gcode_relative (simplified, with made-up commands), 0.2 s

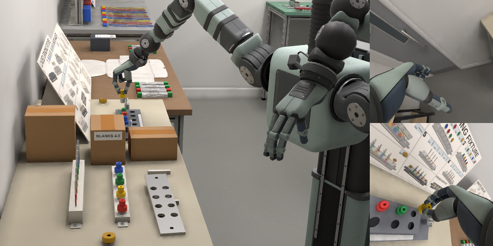R 266 -722 109, -1 1 -100, 64 -77 -1, 7, tips 12 29 105, 21 49 105, 5 49 105, -9 36 48. L 470 380 330, 0 0 -100, -97 -23 0, 81, tips 13 10 103, 18 -89 104, 3 -89 105, -11 -90 102. Base. Camera 1155 1148 718, -49 -80 -33, -86 51 4

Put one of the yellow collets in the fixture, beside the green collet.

T1 G91 G1 X-4.1 Y-7.9 Z-20.3 A0.0 B-0.2 C-0.4 S0.0
T2 G91 G1 X0.0 Y-0.4 Z0.1
